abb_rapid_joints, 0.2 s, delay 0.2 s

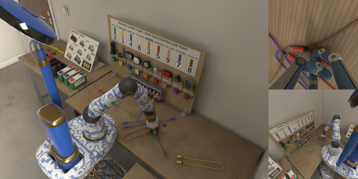R joints 64 36 29 129 -65 11 -143, 395 -235 15, 25 -7 -97, -93 26 -26, 12, tips 0 29 102, 5 4 146, -6 4 146. Torso joints 525. Base. Camera -415 -755 1236, 56 50 -66, 67 -74 1
MoveAbsJ [64.3,35.7,29.3,129.1,-64.8,11.2,-142.8], vmax, fine, tool0;
g_MoveTo 11.9;
Set_thumb [0.0,28.6,101.6];
Set_index [5.5,3.5,146.0];
Set_middle [-5.8,3.5,145.9];
Set_torso [525.3];
Set_base [0.0,0.0,0.0];

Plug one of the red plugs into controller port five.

MoveAbsJ [69.1,34.5,35.8,128.9,-60.3,15.2,-147.1], vmax, fine, tool0;
g_MoveTo 20.0;
Set_thumb [0.0,-14.9,131.4];
Set_index [21.0,11.6,123.5];
Set_middle [-20.8,12.4,123.3];
Set_base [0.2,0.0,0.0];
